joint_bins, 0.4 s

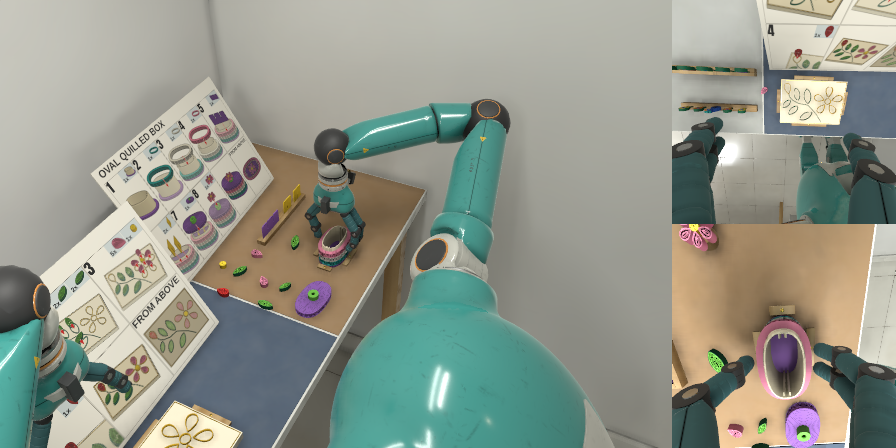R joints 85 116 -49 126 -71 82 38, 386 -378 46, -1 0 -100, -100 0 1, 65, tips 0 -42 146, 12 40 147, -12 40 147. L joints 147 91 -71 109 -55 116 -31, 400 277 260, 0 0 -100, 0 -100 0, 126, tips 0 75 145, 12 -74 147, -12 -74 147. Torso joints 312. Base. Camera -52 467 915, 34 -67 -66, -89 -45 -1

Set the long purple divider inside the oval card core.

133 127 135 123 134 139 127 132 128 128 128 128 128 128 128 128 128 128 128 128 128 128 128 128 255 128 128 128 128 128 128 128 128 128 128 128 128 128
